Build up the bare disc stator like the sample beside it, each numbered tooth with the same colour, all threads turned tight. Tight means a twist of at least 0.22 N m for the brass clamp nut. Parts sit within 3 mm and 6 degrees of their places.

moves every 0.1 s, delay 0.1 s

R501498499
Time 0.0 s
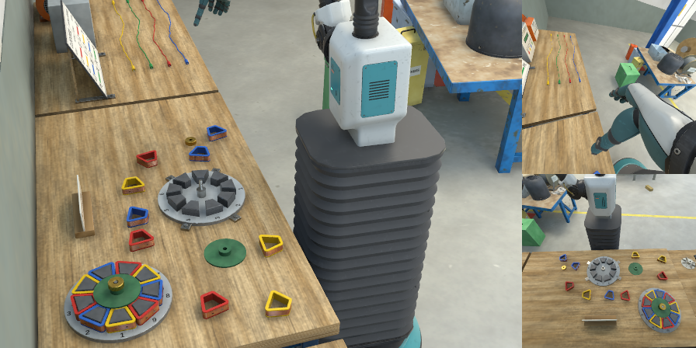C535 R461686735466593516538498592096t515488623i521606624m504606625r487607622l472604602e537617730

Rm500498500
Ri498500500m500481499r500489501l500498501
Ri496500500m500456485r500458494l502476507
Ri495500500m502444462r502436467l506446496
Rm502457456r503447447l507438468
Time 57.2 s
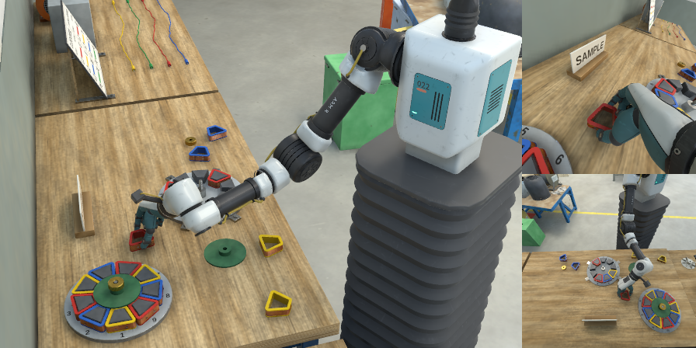C535 R424770570462591484461500592032t515514624i515577625m506544573r490540565l479539558e525723588

R502489500t502528494i503474493m500500497r500500497l501500497
R503473501m500500497r500500497
R509465505m500500497r500500497
R518469511m500500497r500500497l500500498
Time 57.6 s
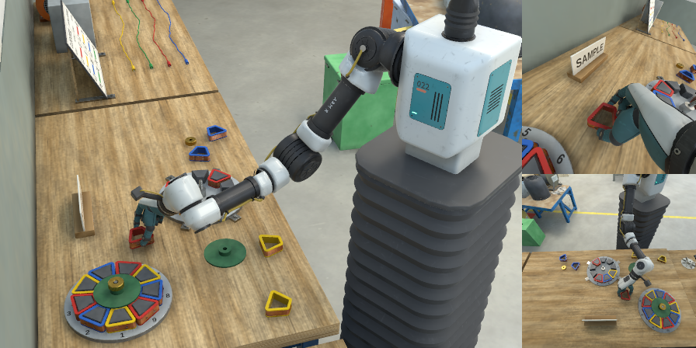C535 R424766570462591484461500592031t515515624i516577625m506544570r490540562l479539555e525724589

R528479517
R533485521500499500500m500500497r500501497l500500498
R537489524
R541491526m500500497l500501498
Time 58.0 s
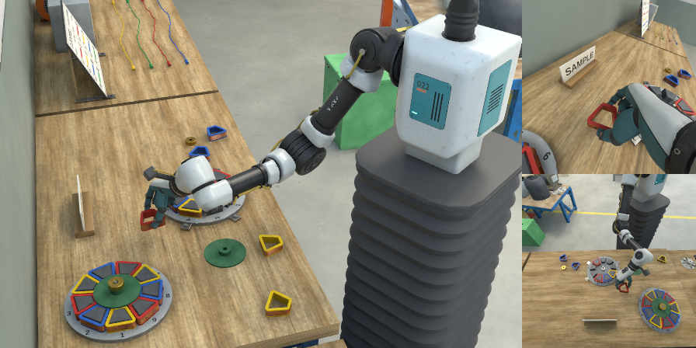C535 R435757577462591484460500592031t515515624i517577625m506544566r490540558l479539553e533726606

R544494527500499500500
R545498529t503527494m500501498r499501499
R546501529500499499500
R546504529500499499500r500502499l500501499
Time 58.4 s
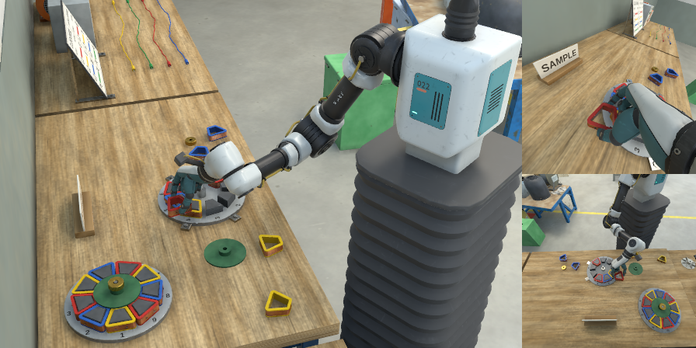C535 R450755587462591484459499591031t515515624i517577625m506544564r490541557l479540552e540725622

R541506525
R534509521
R523508513
R511504506
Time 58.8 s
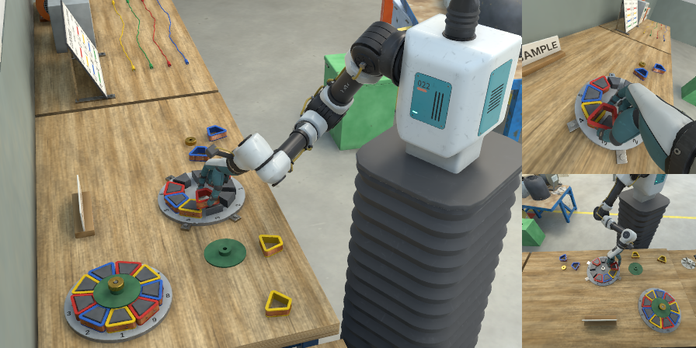C535 R467758598463591483458500591031t515515624i517577625m506545563r490542556l478541551e549717642

hold
hold
hold
Rt504527494i501474494r499501500
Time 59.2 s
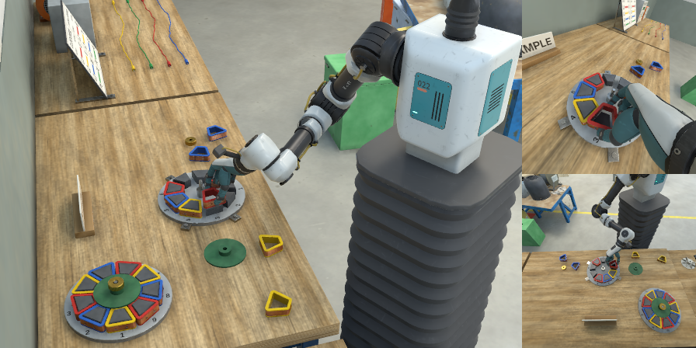C535 R469759600463591483458500591031t515515624i517577625m506545563r490542556l478541551e551716644

hold
R500499498
hold
hold
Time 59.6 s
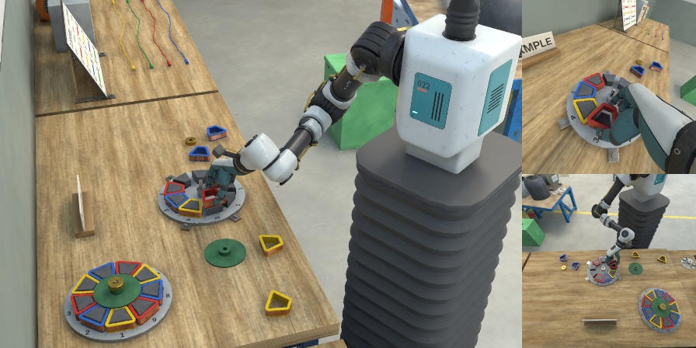C535 R469759600463591483458500591031t517515624i514577625m506545563r490543556l478541551e551716644

R500499498
hold
Rt500527494
R500499498500499500500
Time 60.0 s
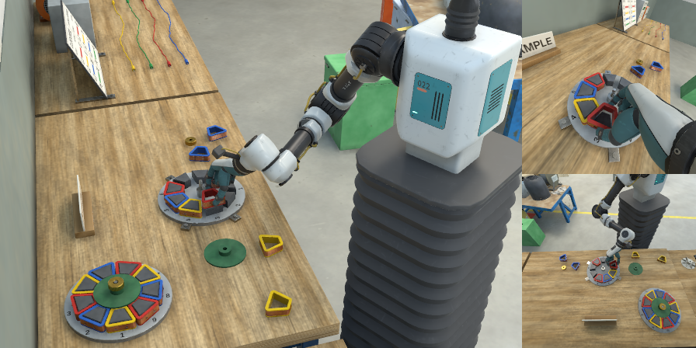C535 R469760599463591483458500591031t518515624i514577625m506545563r490543556l478541551e551716644

R500500499500496500500
R500501499500493500500
R500502499
R500503498
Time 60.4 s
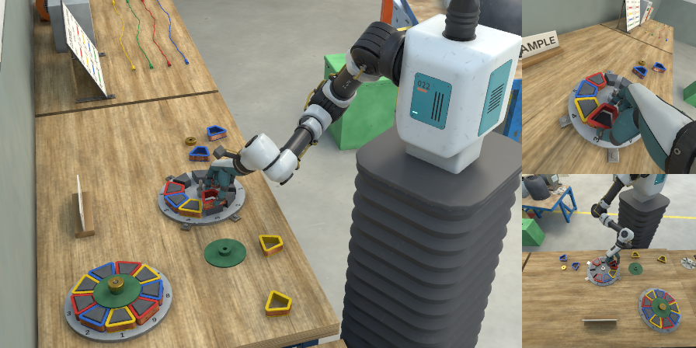C535 R469760599464591481454500589031t516515624i514577625m506545563r490543556l478541551e551714646

R500504498
R500505498
R500504499
R501504499
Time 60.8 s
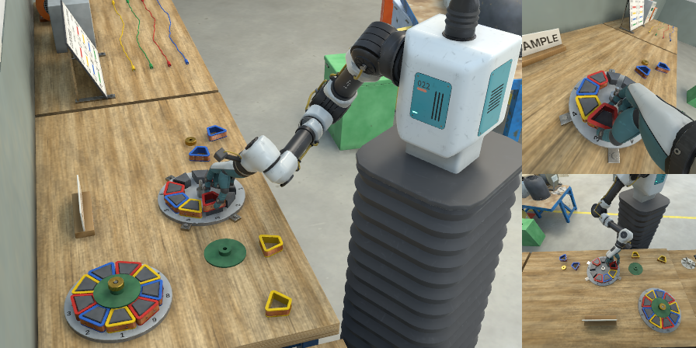C535 R469762599464591481452500588031t516515624i514577625m506545563r490543556l478541551e552715645

R501505499t500527494i504473493
R500505499
R500504498
R500504498
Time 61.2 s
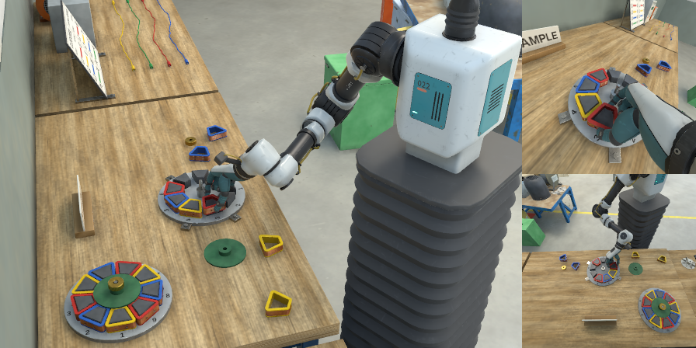C535 R469765599464591481452500588031t516515624i514577625m506545563r490543556l478541551e554717644

R501505499
R501505499
hold
hold
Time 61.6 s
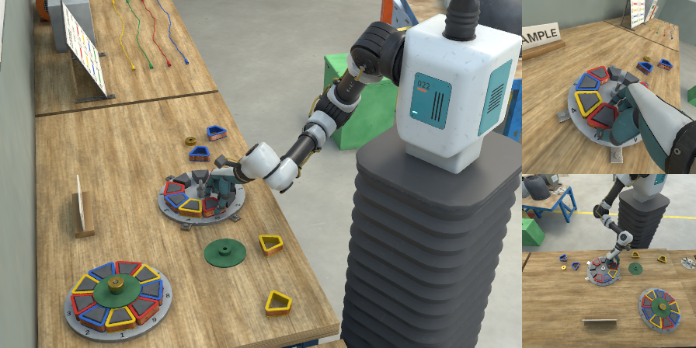C535 R469767599464591481453500588031t516515624i515577625m506545563r490543556l478541551e555718642

hold
Rt499514498i502486498
R500499499t499500500i499500500
R500498499t500498500i500502500
R500494499500499500500t500496500i500504500
R501480497501497500500t500490500i500510500m500499503r500499502l500499501
R503466494502494500500t499490500i500510500m500500506r500500504l501498505
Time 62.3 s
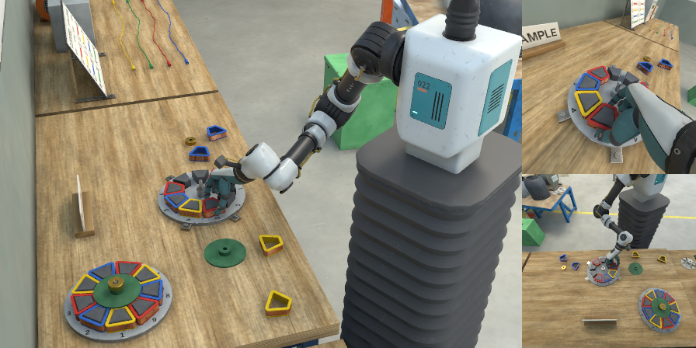C535 R469766599464591481452500588036t516512624i515581625m506545563r490543556l478541551e554716644

R509468484506483498500t499494500i500506500m500500506r500499505
R514479475510471496500t500499500m500500506r500499503
R518488469512463495500m500499505r500497504l500500502
R519491467512460496500t500501500m500499504r500498504l500500502
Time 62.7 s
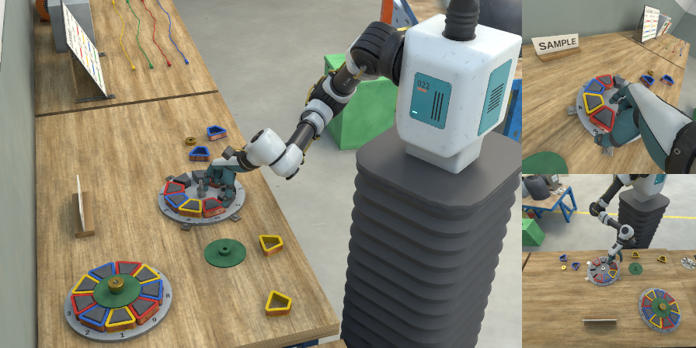C535 R472756594471594480434495575048t515504624i515589625m506544569r490542561l479539555e552713648

R520493466511458496500m500500503
R520495466510457497500r500500502l500500502
R519496466509457498500r500500502
R519496466509457498500l501500502
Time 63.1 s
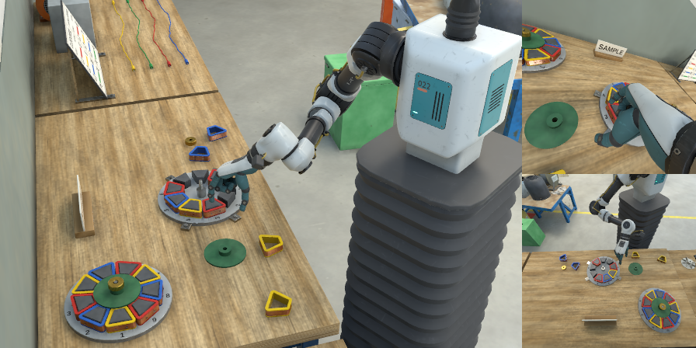C535 R482753580488598484402491519047t515505624i515589625m506544574r490540565l478539558e556711651

R518497466508457499500
R517498466506457500500
R516499467505457501500
R516499468504458501500
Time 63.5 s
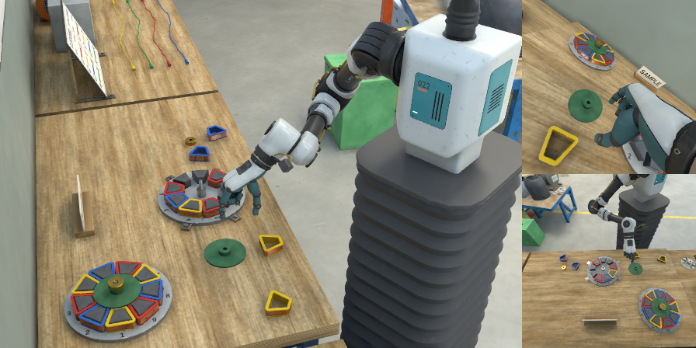C535 R488753569496599490406493467047t515505624i515589625m506544574r490540566l479539559e554710652

R514500469503459502500
R513501469503460503500
R512501470502461504500
R512502471501463504500
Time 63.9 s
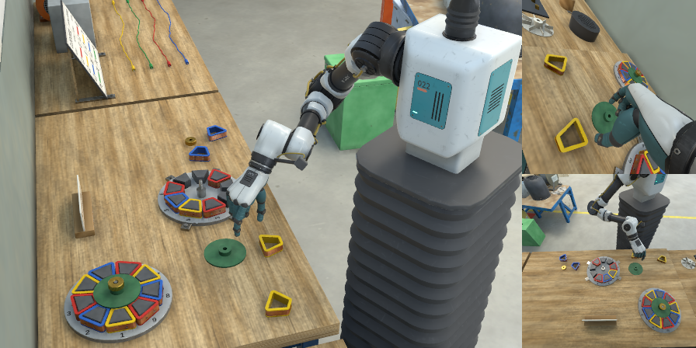C535 R494753558497600494440493420047t515505624i515589625m506544574r490540566l479539559e549710650

R511503471500463504500
R511503471500463505500
R511504471500463505500
R511504470499462506500
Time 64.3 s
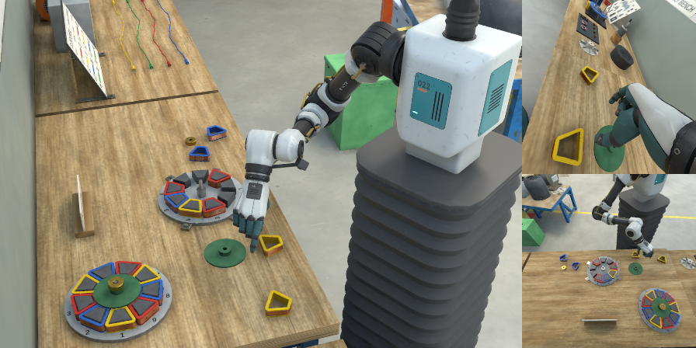C535 R499754545493599492494492401047t515505624i515589625m506544574r490540566l479539559e546720636

R512505468497461507500
R512505466496459509500
R512506464496458510500
R512506464495458510500
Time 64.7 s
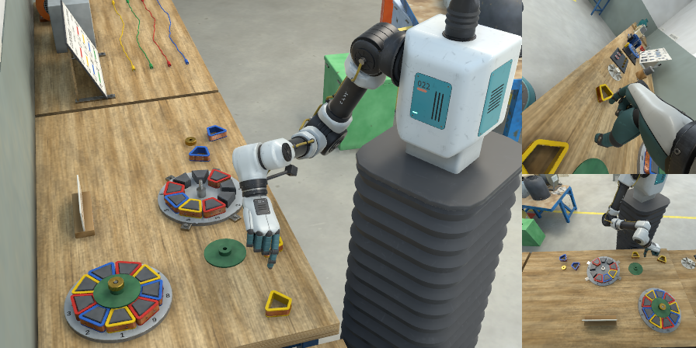C535 R504757532489598484547491412047t515505624i515589625m506544574r490540566l479539559e546730614

R513507463494458511500
R514508463493459511500
R513507465493462511500
R511506471493468510500
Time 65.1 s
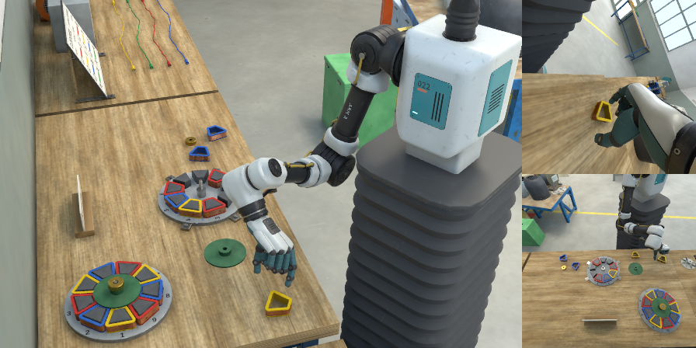C535 R509760517488594468588495453047t515505624i515589625m506544574r490540566l479539559e549734587

R507503482495480506500
R504500493
hold
hold
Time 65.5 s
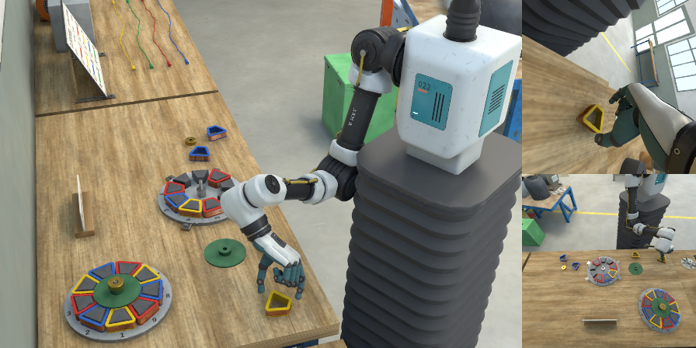C535 R511762510490591460597500475047t515505624i515589625m506544574r490540566l479539559e551733580

hold
hold
hold
R501499500
hold
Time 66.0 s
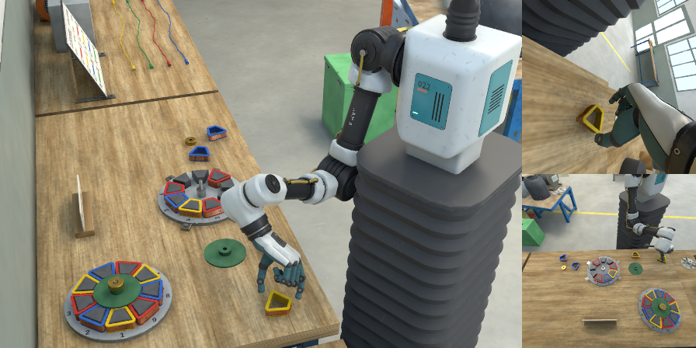C535 R511761511490591460597500475047t515505624i515589625m506544574r490540566l479539559e551733580

hold
R501510501500501501500t500504500i501496500
R500521501
R501523501t500501500i500499500
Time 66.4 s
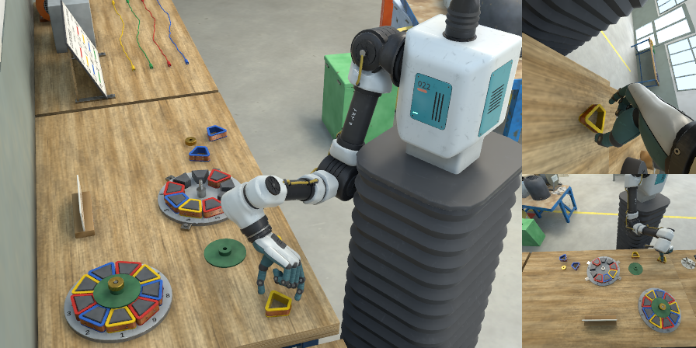C535 R511766511489591461597500474043t515507624i515586625m506544574r490540566l479539559e552734581

R501517500t500507500i500493500m500500499r500500499
R501509500t500502500i500499500m500500501r500500499
Rt500505500i500494500m500500499
R501499500501500500500t500498500i500502500m500500501r500501500
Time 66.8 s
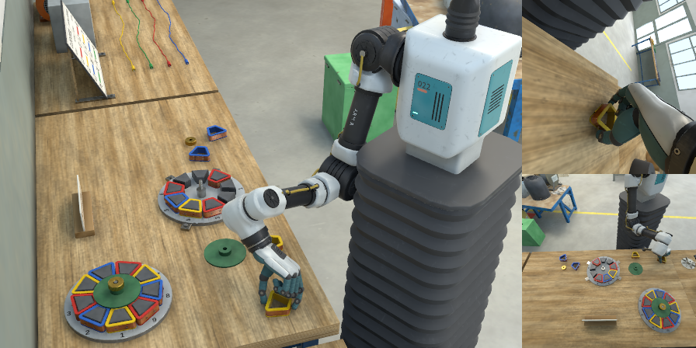C535 R511771511489591460597500474037t515511625i515582625m506544574r490540566l479539559e553734581

Ri500502500r500500501
Rt500498500
Rt500504500i500495500
Ri500495500
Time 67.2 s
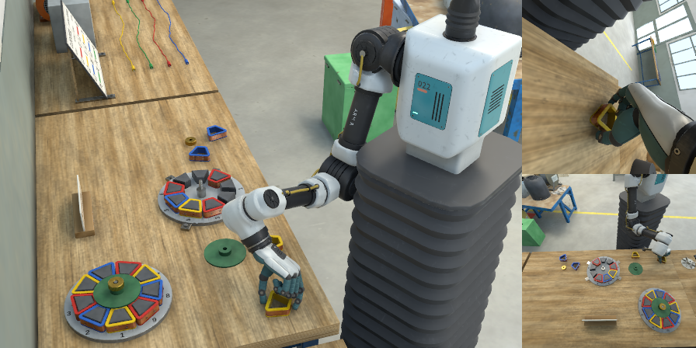C535 R511771511489592461597501474039t515510625i515583625m506544575r490540567l479539559e553734581

Rt500505500i500495500
Rt500504500i499500500
Ri500495500m500500499r500500499
Rt501514498i502485498m500500497r500500497l500500498
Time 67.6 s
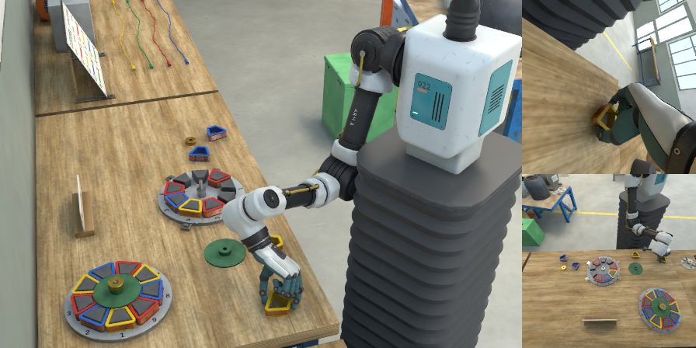C535 R511771511489592461597500474033t515514625i515580626m506544575r490540566l479539559e553734581

Rt502523496i503475495
Rt502525495i503474494m500500497r500500497l501500497
R500489501500501500500t502527494i503473493m500500497r500500497
R499472502500503500500m500500497r500500497l501501497
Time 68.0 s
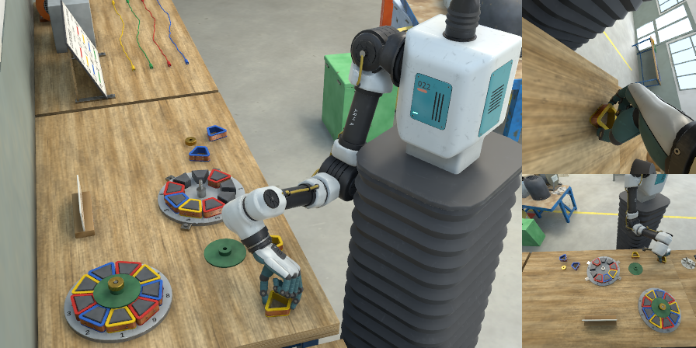C535 R511771511489592461597500474031t515515624i515578625m506544571r490540563l479539557e553734581

R493463510500511500500m500500497r500500497
R484465522500522500500m500500497r500500497l500500498
R477473533500532500500m500500497r500500497l500500498
R474476537500537500500
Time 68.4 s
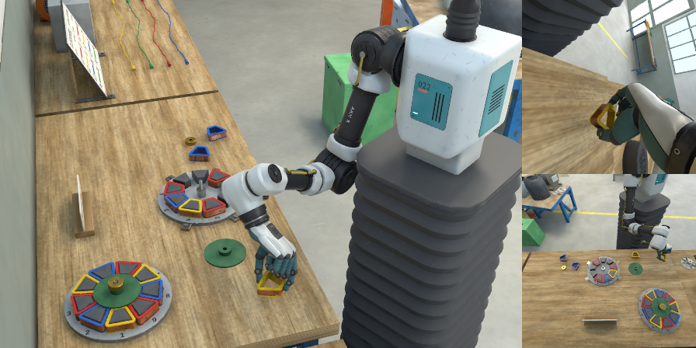C535 R506758517481592465589501455031t515515624i516578625m506544567r490540560l479540554e549734589

R473479538500539500500m500500497r500501498l500501498
R472481537500540501500
R473483535500539501500
R473485533499538500500m500501498r500501499l500501499
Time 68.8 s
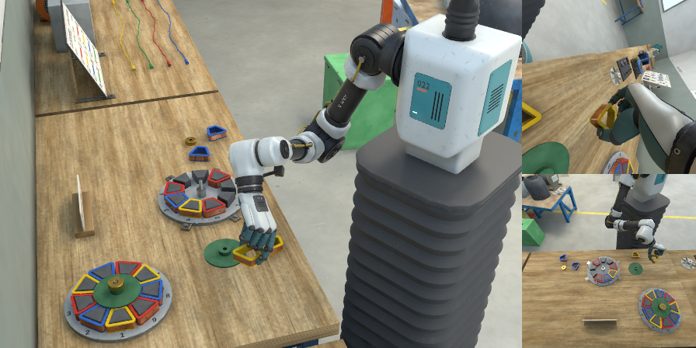C535 R494750534465592480553501415031t515515624i516578625m506544564r490540558l479541552e544728617

R473487532499536500500
R473489532500535501500
R473491532500536501500r499501499
R472492533500537501500
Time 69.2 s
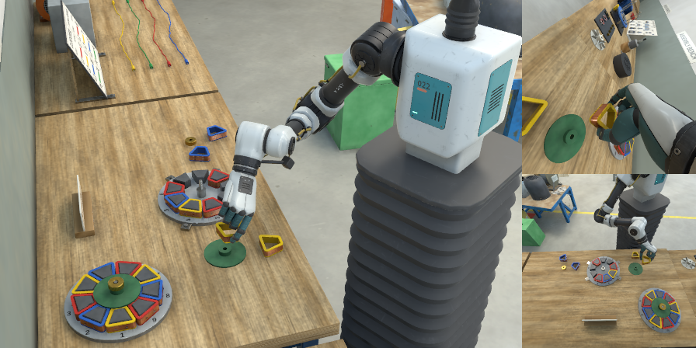C535 R481745550460592501499500400031t515515624i516578625m506545563r490541557l478542551e540716639

R471494534501538500500
R469496535501539500500r500502499
R468498537501540500500
R467499538501541500500
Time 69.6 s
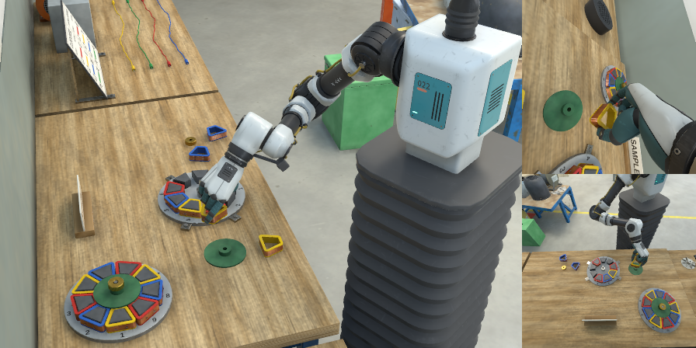C535 R471744563465592518455500411031t515515624i516578625m506545563r490543556l478542551e538711643

R468500536501539500500
R471500533501536501500
R479500525501527501500
R490500513501515500500
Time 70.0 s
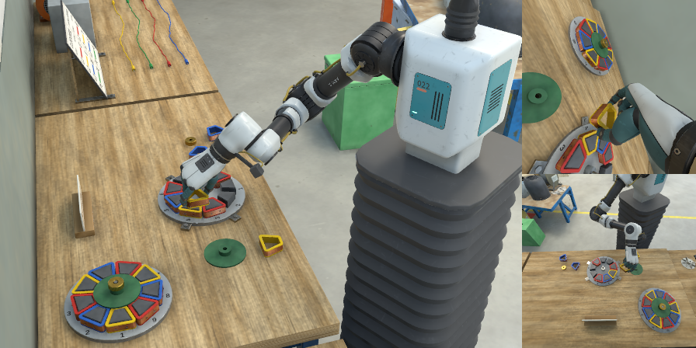C535 R459744577477592533417500444031t515515624i516578625m506545563r490543556l478542551e535711641

hold
hold
hold
B499501495
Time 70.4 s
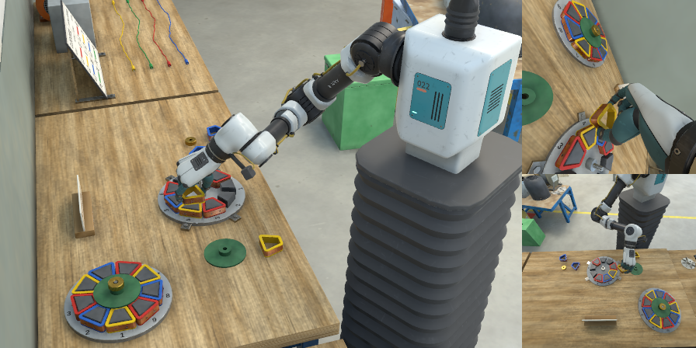C535 R458744579480592535413500451031t515515624i516578625m506545563r490543556l478542551e534713639

B494502482
R501498499 B488504464
B483507449
B481508441
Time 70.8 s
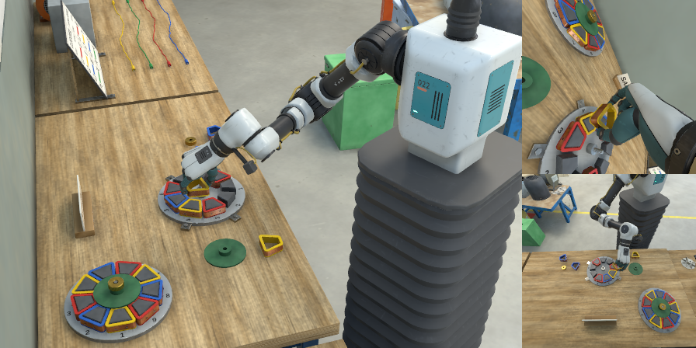C535 R461745591484592537410501457031t515515624i516578625m506545563r490543556l478542551e541713643

B480508441
B483507449
Rt503526494 B488505463
B495502482
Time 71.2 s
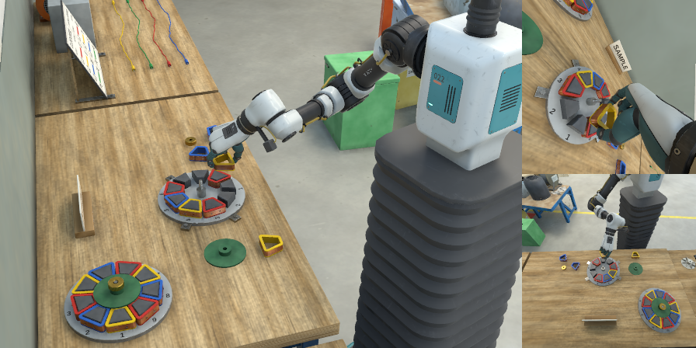C535 R479744619489592539404500473031t516515624i516578625m506545563r490543556l478542551e567713657

hold
hold
hold
hold
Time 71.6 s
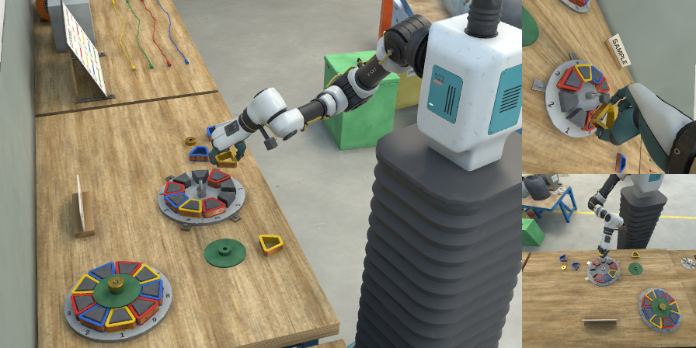C535 R478745620490592539403501474031t517515624i516578625m506545563r490543556l478542551e567713657

hold
hold
hold
hold
